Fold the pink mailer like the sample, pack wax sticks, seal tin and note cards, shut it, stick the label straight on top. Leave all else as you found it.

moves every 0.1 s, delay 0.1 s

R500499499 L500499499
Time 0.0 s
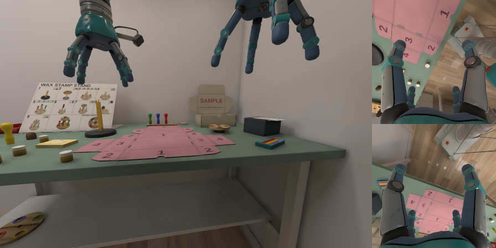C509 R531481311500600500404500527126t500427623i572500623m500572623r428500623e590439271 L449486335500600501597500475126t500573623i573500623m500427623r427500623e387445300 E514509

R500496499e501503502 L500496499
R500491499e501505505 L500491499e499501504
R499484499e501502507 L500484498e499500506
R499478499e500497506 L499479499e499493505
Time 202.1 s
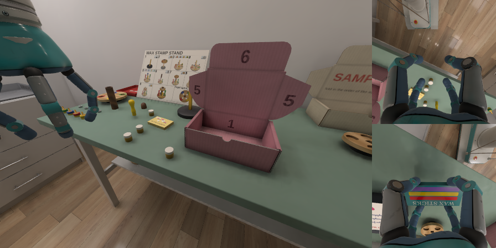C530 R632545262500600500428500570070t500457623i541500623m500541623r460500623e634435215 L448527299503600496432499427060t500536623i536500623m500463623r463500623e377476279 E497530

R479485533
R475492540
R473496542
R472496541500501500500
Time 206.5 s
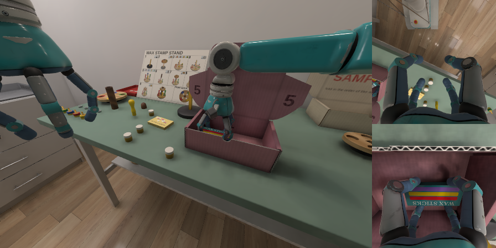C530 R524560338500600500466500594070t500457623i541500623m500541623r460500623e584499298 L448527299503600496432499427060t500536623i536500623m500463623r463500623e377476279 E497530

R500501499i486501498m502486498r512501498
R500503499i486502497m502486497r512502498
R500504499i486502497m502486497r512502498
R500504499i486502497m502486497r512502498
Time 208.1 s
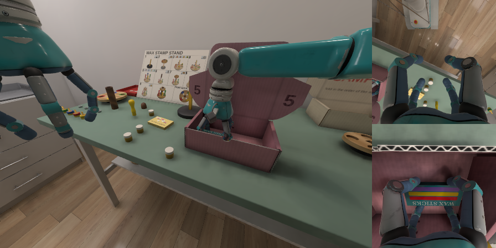C530 R524562338500600500466500594071t500457623i541500623m500541623r460500623e583501297 L448527299503600496432499427060t500536623i536500623m500463623r463500623e377476279 E497530

Rt500497500i503500500m500503500r497500500
Rt500496500i504500500m500504500r496500500
Rt500495500i505500500m500506500r493500500
Rt500498500m500504500
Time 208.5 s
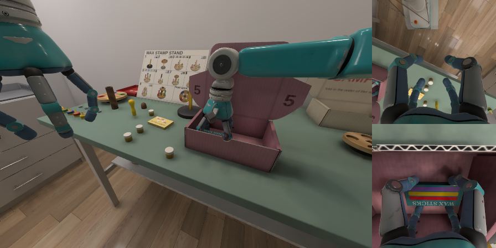C530 R524562338500600500466500594076t500454623i544500623m500544623r458500623e583501297 L448527299503600496432499427060t500536623i536500623m500463623r463500623e377476279 E497530

hold
Rt500501500i501500500r499500500
hold
hold
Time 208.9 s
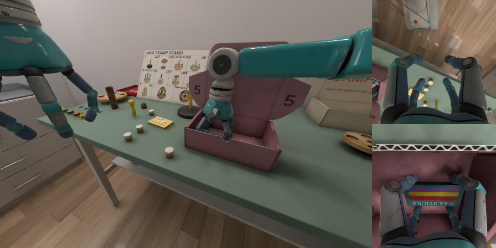C530 R524562338500600500466500594083t500451623i548500623m500548623r452500623e583501297 L448527299503600496432499427060t500536623i536500623m500463623r463500623e377476279 E497530

R500493499
R501486499
R501477499501501500500
R501470499
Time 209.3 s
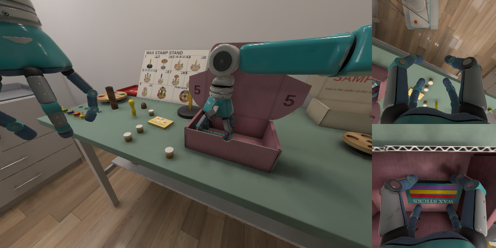C530 R524560338500600500466500594083t500451623i548500623m500548623r452500623e584500298 L448527299503600496432499427060t500536623i536500623m500463623r463500623e377476279 E497530

R500461499
R502456498
R510462493
R520472487500499500500
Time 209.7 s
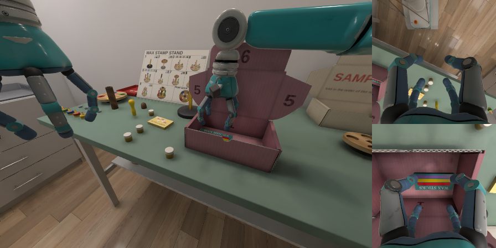C530 R524544338500600501467499594083t500451623i548500623m500548623r452500623e586492299 L448527299503600496432499427060t500536623i536500623m500463623r463500623e377476279 E497530

R532482481500497501500
R540491476500497500500
R542495474499497500500e544494481
R542495474499497500500
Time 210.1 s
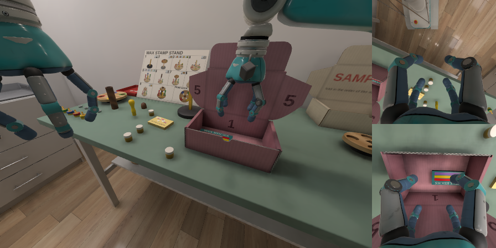C530 R537536330500600501464499593083t500451623i548500623m500548623r452500623e600489295 L448527299503600496432499427060t500536623i536500623m500463623r463500623e377476279 E497530

R542495474500497500500
R543495474500497500500
R543495475500497500500
R543495476500497499500
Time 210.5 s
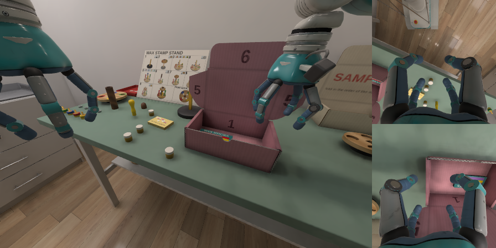C530 R555535318499600501460499592083t500451623i548500623m500548623r452500623e619486283 L448527299503600496432499427060t500536623i536500623m500463623r463500623e377476279 E497530

R544495478499497499500
R544495479499498500500
R545495479500498500500
R545495479
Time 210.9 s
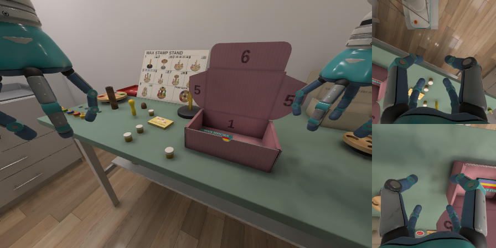C530 R574533308499600500456500590083t500451623i548500623m500548623r452500623e634479267 L448527299503600496432499427060t500536623i536500623m500463623r463500623e377476279 E497530

R544495480500498500500
R545495480
R545495480499498500500
R545495479499498500500
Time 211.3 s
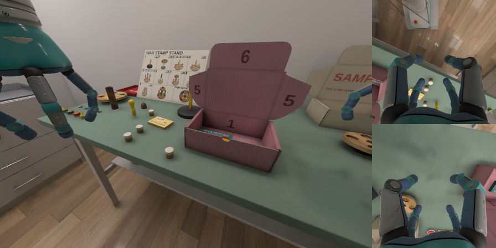C530 R594531299499600501454499589083t500451623i548500623m500548623r452500623e643467247 L448527299503600496432499427060t500536623i536500623m500463623r463500623e377476279 E497530

R545495480500498500500
R543495480500498499500
R535496484
R525497489500499500500
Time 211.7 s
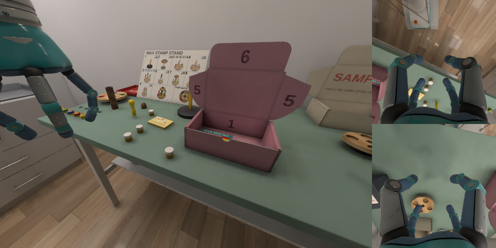C530 R613530290500600500451500587083t500451623i548500623m500548623r452500623e642450229 L448527299503600496432499427060t500536623i536500623m500463623r463500623e377476279 E497530

R513498495
hold
R500499499
hold
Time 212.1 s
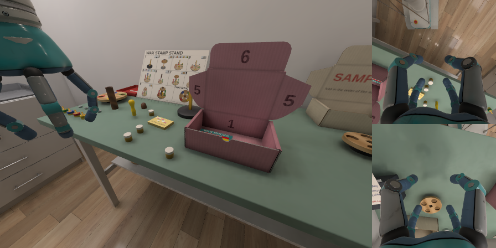C530 R620529287499600500450499587083t500451623i548500623m500548623r452500623e640444225 L448527299503600496432499427060t500536623i536500623m500463623r463500623e377476279 E497530

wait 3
R499499499
hold
R500499499
hold
hold
B504500501
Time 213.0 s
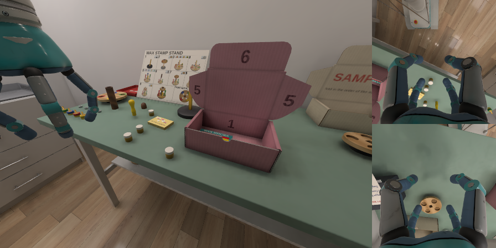C530 R620529287500600500450500587083t500451623i548500623m500548623r452500623e640444225 L448527299503600496432499427060t500536623i536500623m500463623r463500623e377476279 E497530

B514500503
B527500508
B540501513
B550501516
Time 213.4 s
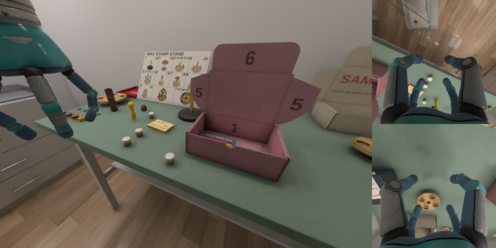C529 R620529287500600501451499587083t500451623i548500623m500548623r452500623e640444226 L448527299503600497432500427060t500536623i536500623m500463623r463500623e377477280 E497530

B556500516
B558501517
B556501517
B550502511
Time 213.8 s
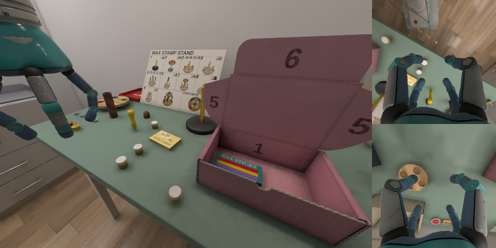C530 R620529287499600500450499587083t500451623i548500623m500548623r452500623e640444221 L448527299503600496432499427060t500536623i536500623m500463623r463500623e378476277 E497530

B540502507
B528503502
B513503495
hold
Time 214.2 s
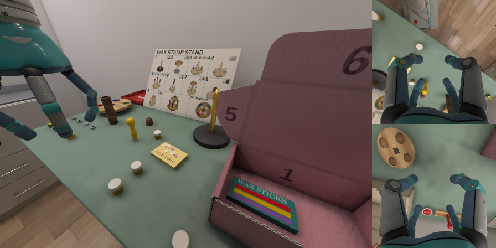C530 R620529287500600500450500587083t500451623i548500623m500548623r452500623e640444224 L448528299503600496432499427060t500536623i536500623m500463623r463500623e377476277 E497530

hold
hold
hold
hold
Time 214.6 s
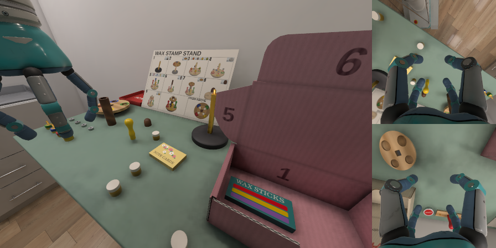C530 R620529287500600500450500587083t500451623i548500623m500548623r452500623e640444225 L448527299503600496432499427060t500536623i536500623m500463623r463500623e377476279 E497530

hold
hold
hold
hold
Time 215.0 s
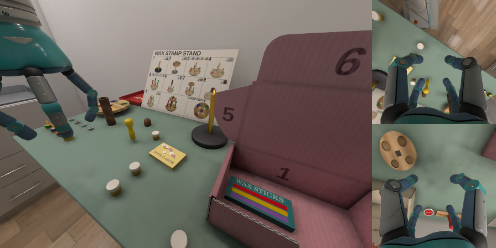C530 R620529287500600500450499587083t500451623i548500623m500548623r452500623e640444225 L448527299503600497432499427060t500536623i536500623m500463623r463500623e377476279 E497530

R501501509500503500500t500502500i498500500m500497500r503500500 B500500500
R501503519500506500500t500506500i492500500m500492500r508500500
R502507533500509500500t500502500i497500500m500497500r503500500
R503509543500511500500t500506500i492500500m500492500r508500500
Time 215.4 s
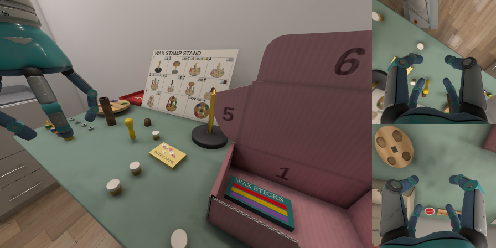C530 R620530293500600500456500590076t500455623i545500623m500544623r456500623e641448228 L448527299503600497432499427060t500536623i536500623m500463623r463500623e377476279 E497530

R503510546500512499500t500500501i501500500m500502500r498500500
R504510546500511499500t500499500r498500500
R507511542500508498500t500498500
R510512539500505497500
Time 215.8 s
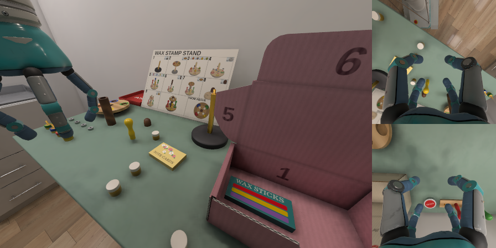C530 R622535313500600499471501596075t500455623i544500623m500544623r456500623e644467243 L448527299503600497432499427060t500536623i536500623m500463623r463500623e377476279 E497530

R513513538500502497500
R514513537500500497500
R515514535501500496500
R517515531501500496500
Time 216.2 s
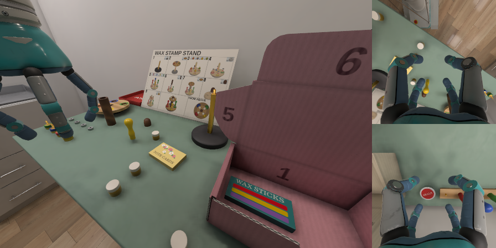C530 R628542329504600498474503597076t500455623i544500623m500545623r456500623e639479258 L448527299503600497432499427060t500536623i536500623m500463623r463500623e377476279 E497530

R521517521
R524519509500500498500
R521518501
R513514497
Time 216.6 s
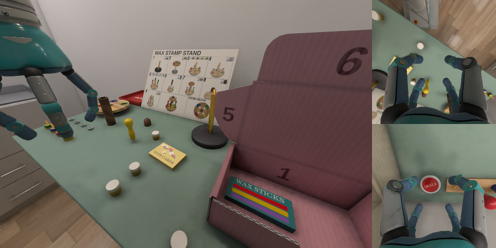C530 R637550337508600498474504597076t500455623i545500623m500545623r455500623e634485266 L448527299503600496432499427060t500536623i536500623m500463623r463500623e377476279 E497530

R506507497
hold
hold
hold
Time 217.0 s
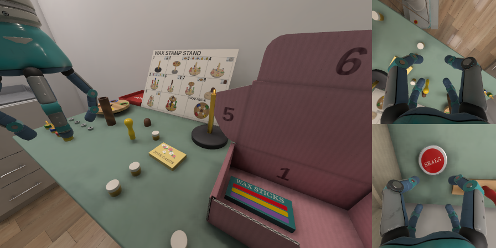C530 R640553337508600498474504597076t500455623i545500623m500545623r455500623e634487266 L448527299503600496432499427060t500536623i536500623m500463623r463500623e377476279 E497530

hold
hold
R497499493
R493499485
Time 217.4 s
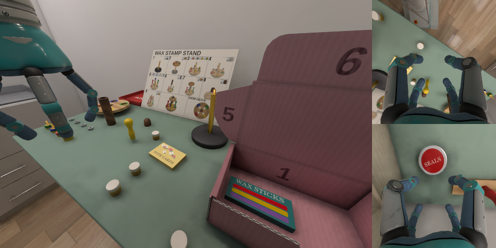C530 R640553336508600498474504597076t500455623i545500623m500545623r455500623e634487266 L448527299503600496432499427060t500536623i536500623m500463623r463500623e377476279 E497530

R489499476e513489480
R486499471
R488499474500499501500
R491499481
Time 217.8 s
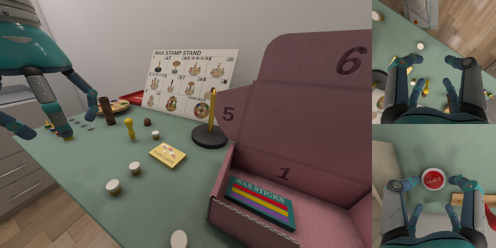C530 R635553326508600499474503597076t500455623i545500623m500545623r455500623e638483258 L448527299503600496432499427060t500536623i536500623m500463623r463500623e377476279 E497530

R495499490
hold
hold
hold
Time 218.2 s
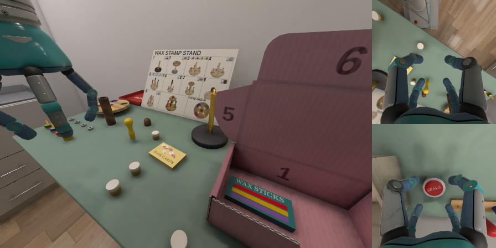C530 R633553323508600499473503596076t500455623i545500623m500545623r455500623e640481254 L448527299503600496432499427060t500536623i536500623m500463623r463500623e377476279 E497530

hold
R500506499500501500500
R501513499
R501517499
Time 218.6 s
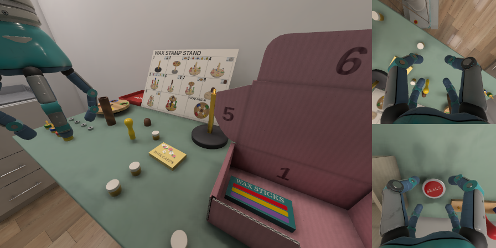C530 R633555323507600499474503597076t500455623i545500623m500545623r455500623e640482255 L448527299503600496432499427060t500536623i536500623m500463623r463500623e377476279 E497530

R501515500
R500509500
hold
hold
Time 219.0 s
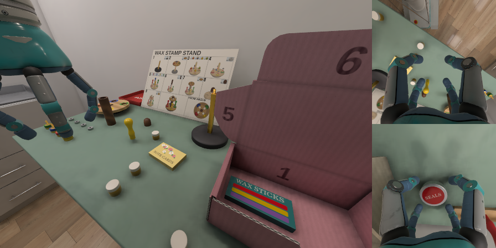C530 R633561323508600498474503597076t500455623i545500623m500545623r455500623e639485255 L448527299503600496432499427060t500536623i536500623m500463623r463500623e377476279 E497530

R500498499
hold
hold
hold
R500498500
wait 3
R500500499
R500502499
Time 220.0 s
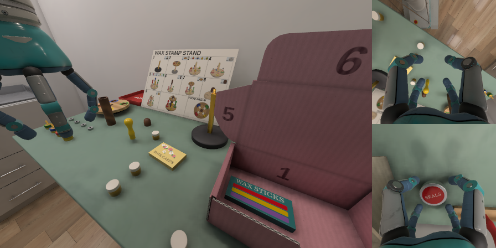C530 R633561323508600499474503597076t500455623i545500623m500545623r455500623e640485255 L448527299503600496432499427060t500536623i536500623m500463623r463500623e377476279 E497530

R500504499
R500504499
R500504499
R500505499
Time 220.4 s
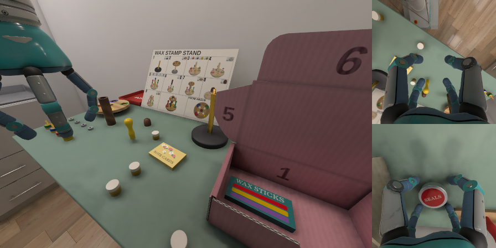C530 R633562323508600499474503597076t500455623i545500623m500545623r455500623e639486256 L448527299503600496432499427060t500536623i536500623m500463623r463500623e377476279 E497530

R500498499
Ri501500501
hold
hold
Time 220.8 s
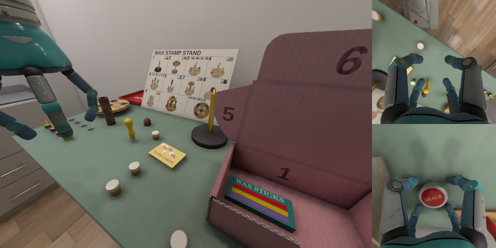C530 R633562323507600499474503597076t500455623i545500623m500545623r455500623e639486255 L448527299503600496432499427060t500536623i536500623m500463623r463500623e377476279 E497530

hold
R500499500
hold
R500498500
hold
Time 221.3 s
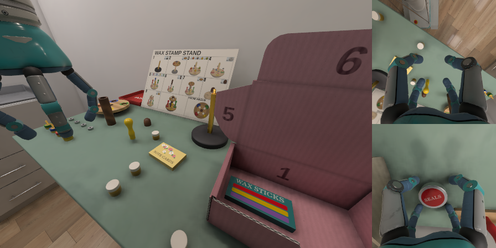C530 R633562323508600499474503597076t500455623i545500623m500545623r455500623e639486256 L448527299503600496432499427060t500536623i536500623m500463623r463500623e377476279 E497530

hold
Rt500503500i497500500m500497500r503500500
Rt500505500i495500500m500495500r505500500
Rt500505500i495500500
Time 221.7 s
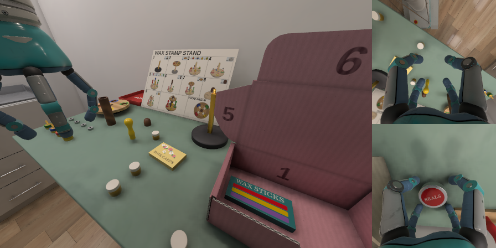C530 R633562323508600499474503597074t500457623i544500623m500544623r457500623e639486256 L448527299503600496432499427060t500536623i536500623m500463623r463500623e377476279 E497530

Rt500505500i495500500m500495500r505500500
Rt500505500i495500500m500495500r505500500
Rt500505500i495500500m500495500r505500500
Rt500505500i495500500m500495500r505500500
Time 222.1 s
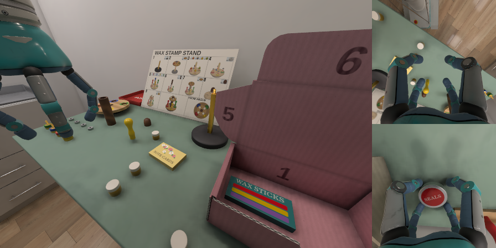C530 R633562323508600499474503597062t500463623i538500623m500538623r462500623e639486256 L448527299503600496432499427060t500536623i536500623m500463623r463500623e377476279 E497530

Rt500505500i495500500m500495500r505500500
Rt500505500i495500500m500495500r505500500
Rt500503500i494500500m500495500r505500500
Ri497500499m500498499r502500499
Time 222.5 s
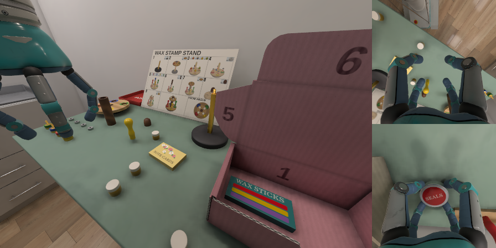C530 R633562323508600499474503597053t500467624i534500624m500534623r466500623e639486256 L448527299503600496432499427060t500536623i536500623m500463623r463500623e377476279 E497530

Rt500506498i493500498m500492498r507500498
Rt500509497i488500496m500487496r513500496
Rt500510497i486500496m500486496r514500496
Rm500486496r514500496
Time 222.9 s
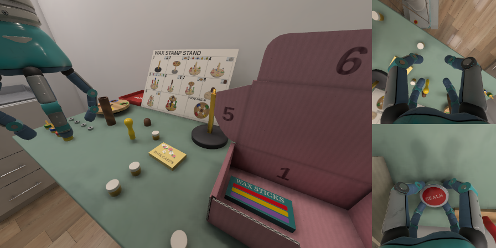C530 R633562323508600499474503597051t500468623i533500623m500533623r467500623e639486256 L448527299503600496432499427060t500536623i536500623m500463623r463500623e377476279 E497530

hold
hold
hold
hold
